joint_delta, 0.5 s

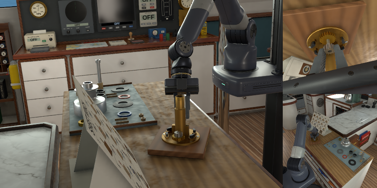R joints -40 51 82 39 26 114, 466 424 942, 14 48 -87, -96 27 0, 22. Torso joints 581. Base. Camera 784 1475 1368, -17 -94 -30, -98 19 -6

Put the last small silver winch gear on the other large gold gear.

R500510499511493488494
